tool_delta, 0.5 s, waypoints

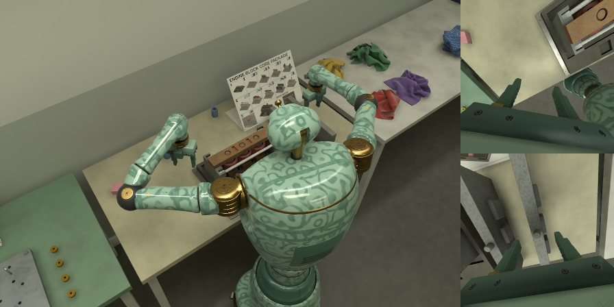R 356 1246 1362, 1 100 0, 84 -1 54, 68. L -228 1110 914, -1 100 0, 98 1 -18, 64. Base. Camera 2221, -3 76 65, 100 4 0

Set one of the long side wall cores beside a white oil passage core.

R503498575501502500500 L500500500 B500500500
